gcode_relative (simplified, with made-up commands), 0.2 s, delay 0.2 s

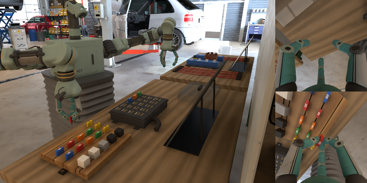R 458 -304 972, 0 0 -100, -97 -24 0, 2, tips 0 -13 145, 5 5 145, -4 6 144. L 360 440 1041, 0 0 -100, 24 -97 0, 71, tips 0 43 146, 37 -22 146, -37 -22 146. Base. Camera 1135 -645 1334, -65 68 -34, 72 69 -1

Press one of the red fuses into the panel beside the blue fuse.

T1 G91 G1 X-5.0 Y45.9 Z0.2 A-0.2 B-0.1 C0.0 S49.2
T2 G91 G1 X0.0 Y0.0 Z0.0 A0.0 B0.0 C0.0 S71.2
